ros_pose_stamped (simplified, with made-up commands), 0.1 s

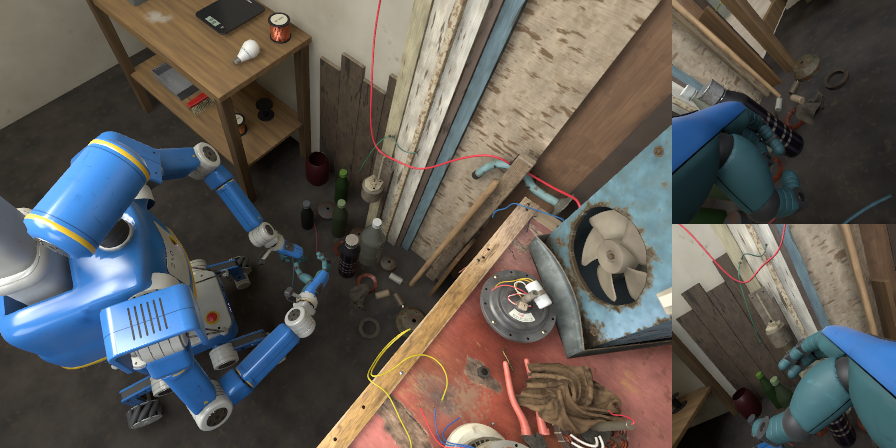R 478 -63 498, 0 94 -34, 100 0 0, 64, tips 15 7 124, 21 87 125, 4 87 125. L 464 58 246, 0 0 -100, -89 45 0, 12, tips 18 -28 106, 18 -66 108, 6 -43 75. Base. Camera 296 -557 1740, 23 41 -88, 91 -42 4
right_pose: {position: {x: 0.4780, y: -0.0633, z: 0.4976}, orientation: {x: -0.579, y: -0.580, z: -0.407, w: 0.404}}
right_gripper: {position: 0.0642}
right_thumb: {thumb_x: 0.0151, thumb_y: 0.0074, thumb_z: 0.1242}
right_index: {index_x: 0.0211, index_y: 0.0865, index_z: 0.1255}
right_middle: {middle_x: 0.0042, middle_y: 0.0866, middle_z: 0.1253}
left_pose: {position: {x: 0.4637, y: 0.0580, z: 0.2459}, orientation: {x: -0.524, y: 0.852, z: -0.001, w: 0.001}}
left_gripper: {position: 0.0121}
left_thumb: {thumb_x: 0.0175, thumb_y: -0.0276, thumb_z: 0.1060}
left_index: {index_x: 0.0177, index_y: -0.0662, index_z: 0.1081}
left_middle: {middle_x: 0.0063, middle_y: -0.0433, middle_z: 0.0746}
base: {forward: 0.0000, left: 0.0000, turn_left: 0.000}

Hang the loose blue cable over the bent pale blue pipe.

right_pose: {position: {x: 0.4775, y: -0.0632, z: 0.4742}, orientation: {x: -0.579, y: -0.580, z: -0.407, w: 0.404}}
right_thumb: {thumb_x: 0.0147, thumb_y: 0.0071, thumb_z: 0.1244}
right_index: {index_x: 0.0211, index_y: 0.0864, index_z: 0.1256}
right_middle: {middle_x: 0.0041, middle_y: 0.0862, middle_z: 0.1254}
left_pose: {position: {x: 0.4630, y: 0.0582, z: 0.2225}, orientation: {x: -0.524, y: 0.852, z: -0.001, w: 0.001}}
left_gripper: {position: 0.0118}
left_thumb: {thumb_x: 0.0176, thumb_y: -0.0274, thumb_z: 0.1061}
left_index: {index_x: 0.0176, index_y: -0.0662, index_z: 0.1083}
left_middle: {middle_x: 0.0063, middle_y: -0.0440, middle_z: 0.0741}
